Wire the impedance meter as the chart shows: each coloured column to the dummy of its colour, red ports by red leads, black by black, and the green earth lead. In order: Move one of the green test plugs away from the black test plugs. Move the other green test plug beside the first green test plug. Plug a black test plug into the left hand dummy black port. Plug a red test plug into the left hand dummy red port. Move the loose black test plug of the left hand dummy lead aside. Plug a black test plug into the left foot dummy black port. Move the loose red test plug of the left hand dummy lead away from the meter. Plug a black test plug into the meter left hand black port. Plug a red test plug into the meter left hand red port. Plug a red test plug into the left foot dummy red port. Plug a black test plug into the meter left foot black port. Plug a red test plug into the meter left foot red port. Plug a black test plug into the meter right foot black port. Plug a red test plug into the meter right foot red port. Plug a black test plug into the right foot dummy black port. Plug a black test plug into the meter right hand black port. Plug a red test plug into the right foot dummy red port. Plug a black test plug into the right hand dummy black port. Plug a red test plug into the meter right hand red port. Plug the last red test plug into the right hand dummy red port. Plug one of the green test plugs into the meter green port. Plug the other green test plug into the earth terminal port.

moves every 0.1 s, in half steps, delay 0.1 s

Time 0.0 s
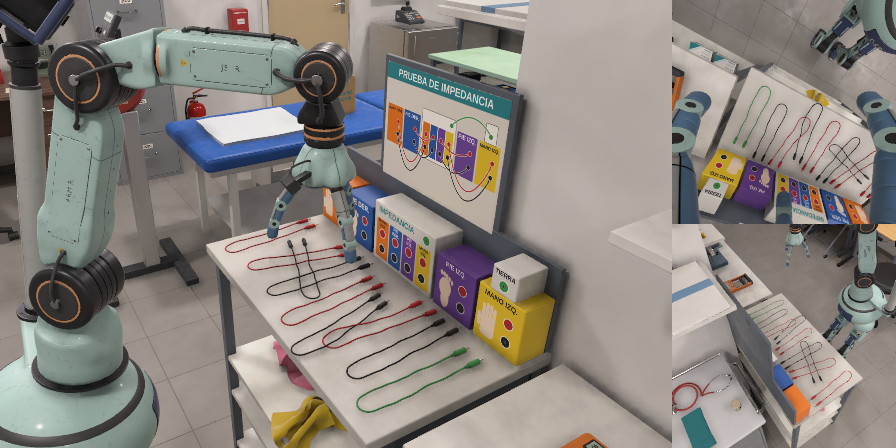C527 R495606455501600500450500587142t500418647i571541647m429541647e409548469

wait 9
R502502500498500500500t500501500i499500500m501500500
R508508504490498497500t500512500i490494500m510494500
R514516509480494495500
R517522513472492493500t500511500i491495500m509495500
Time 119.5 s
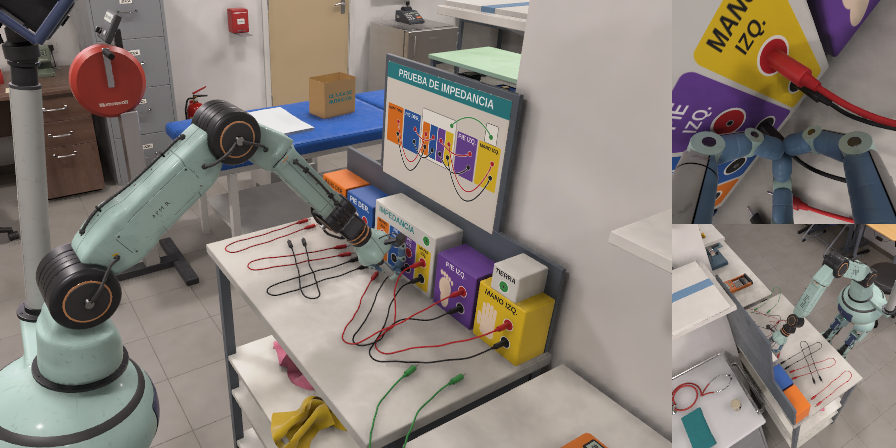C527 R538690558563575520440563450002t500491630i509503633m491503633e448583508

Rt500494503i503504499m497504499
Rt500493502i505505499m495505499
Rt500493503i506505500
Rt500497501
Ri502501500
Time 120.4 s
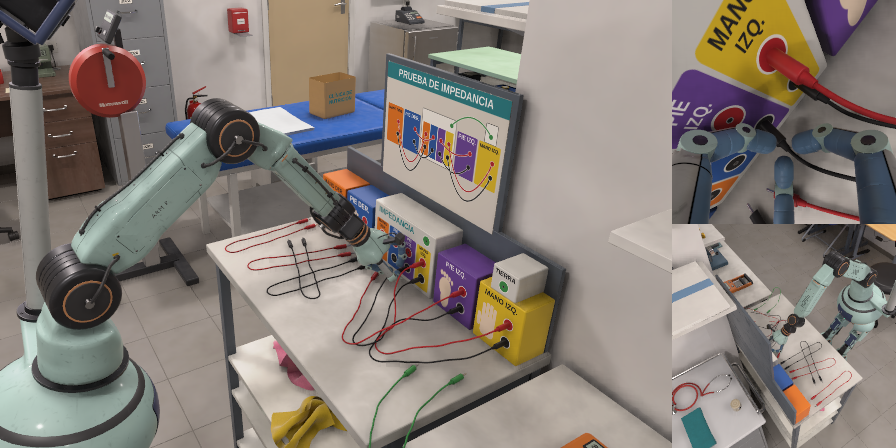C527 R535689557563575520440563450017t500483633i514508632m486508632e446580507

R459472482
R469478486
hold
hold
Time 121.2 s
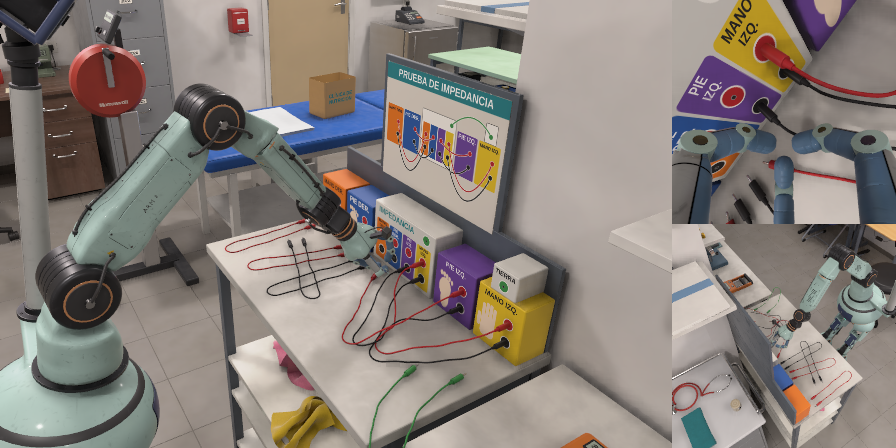C527 R529684555562576521441563449016t500484633i514508632m486508632e442574504

R477516517509460518500i496498500m504498500
R469522514509454522500t500501499i498498499m502499499
R467524512505456526500t500503498i495497497m505497497
R472522507497464526500t500499500i499499500m501499500
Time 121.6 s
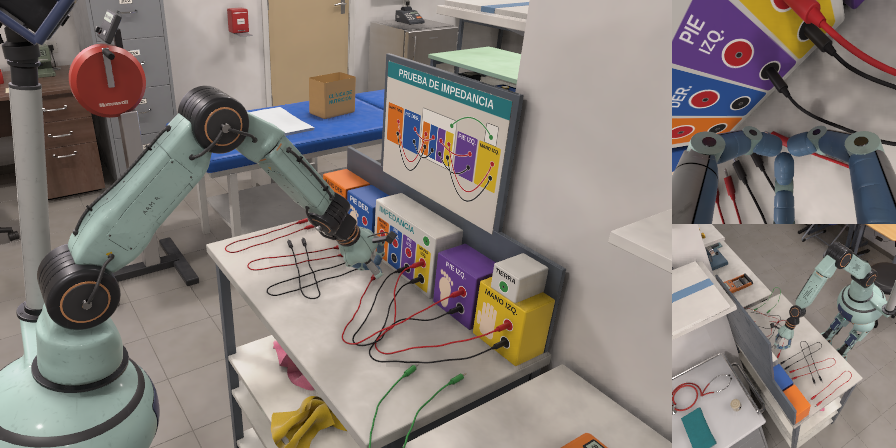C527 R522688559540582542449558436006t500489632i510505632m490506632e445575500

R482518499491476520500t500500501
R492510498
hold
hold
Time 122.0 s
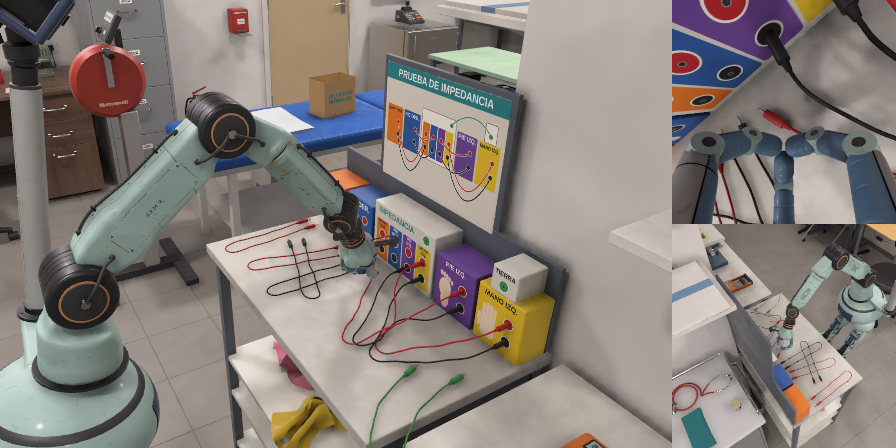C527 R519691559528586542452551428005t500489633i509505632m491505632e447577500

R500500500
R504504502t500492500i507504501m493504501
R512510509
R515516515
R513520515m497502500
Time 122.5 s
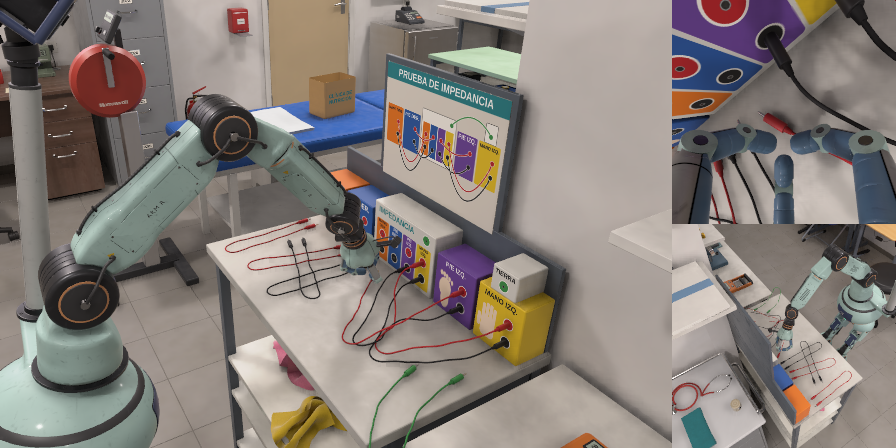C527 R521693561528586542452551428019t500482633i515509633m485509633e449579501

R509518510
R506518506
R504518504
R504518504
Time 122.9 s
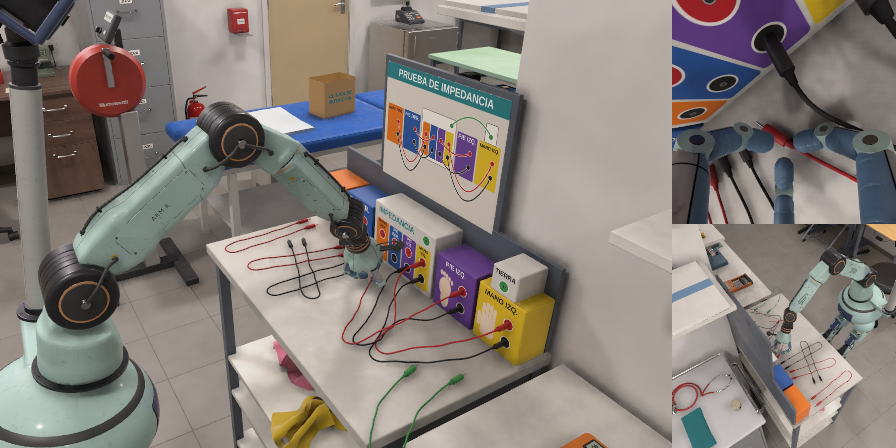C527 R523697563528586542452551428021t500481633i516509633m484509633e451583503

R502514504
hold
Ri500501500
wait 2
R500502500t500506499i496498500m504498500
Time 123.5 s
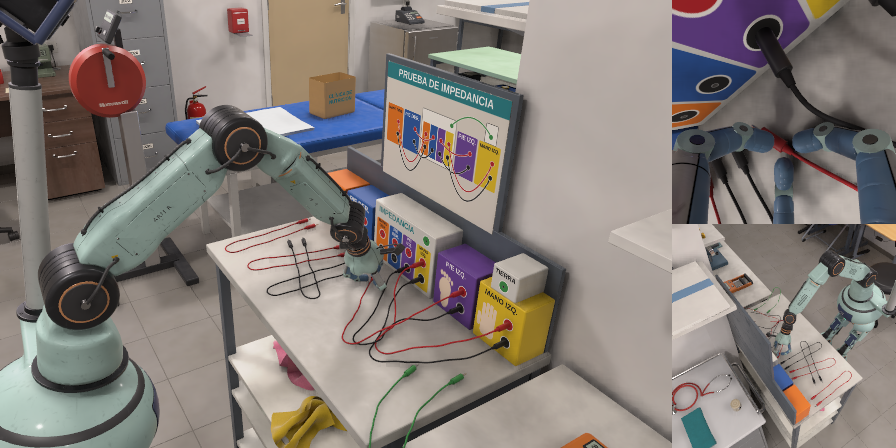C527 R523698563528586542452551428020t500481633i516508632m484509632e452584503

Rt500506500
Rt500505500
Rt500499500i496498500m504498500
Ri496498500m504498500
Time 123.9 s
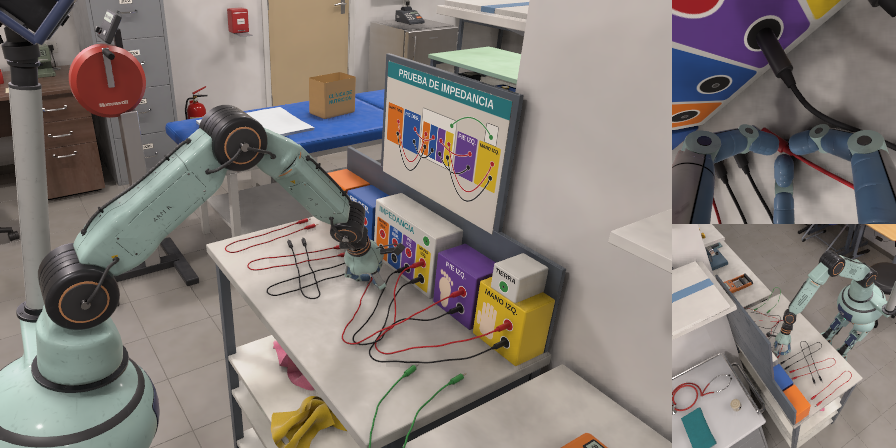C527 R523698563528586542452551429011t500486632i512506632m488507632e452584503

Ri496498500m504498500
Ri496498500m504498500
Ri499500499m501500499
Rt500503499i496498497m504498497
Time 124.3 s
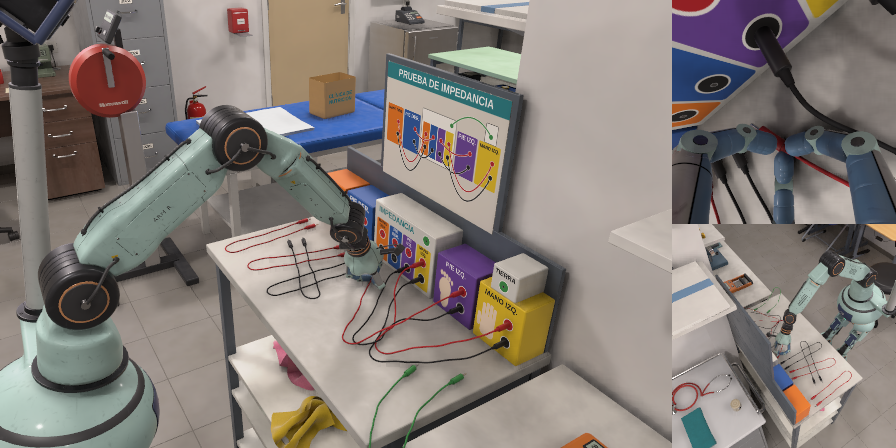C527 R523699563528586542452551429008t500484632i509505633m491505633e452584503

Rt500505498i495498496m505497496
R500498500
R500492500t500503499
R500478500i496498497m504498497
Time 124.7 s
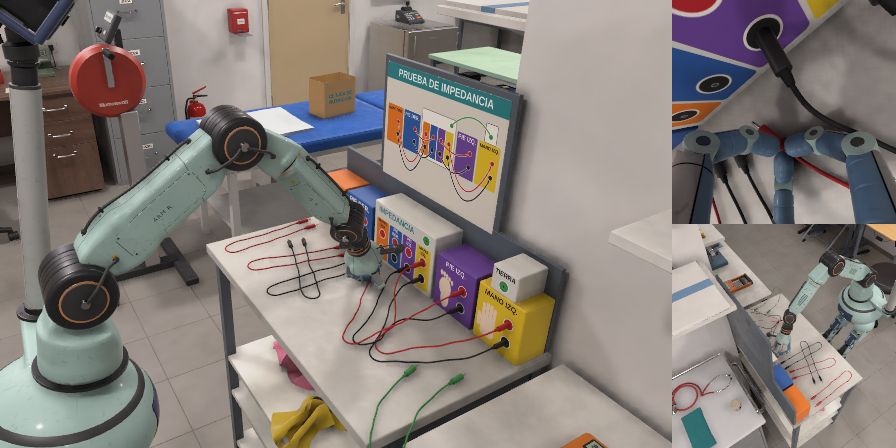C527 R523698563528586542452551429005t500488631i509504632m491504632e451583503

R500464500
R500466500
R500480500
hold
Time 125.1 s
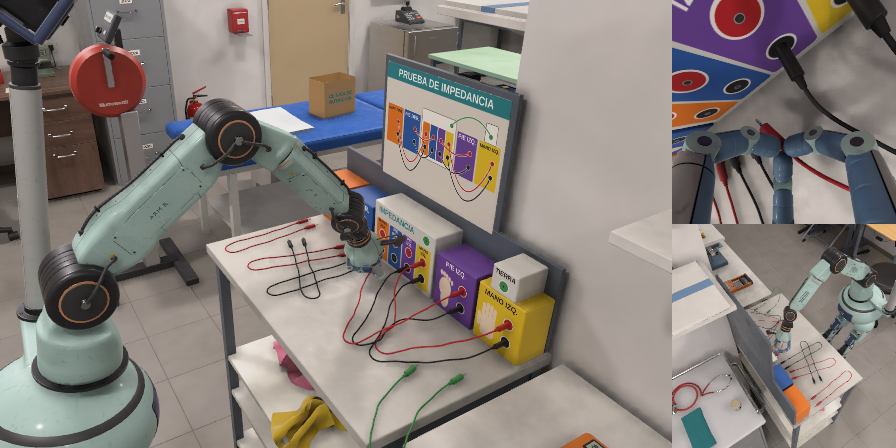C527 R523692563528586542452551429005t500488631i509504632m491504632e449580502

hold
R502488498504508494500
R504474492509516488500
R507464484507524482500
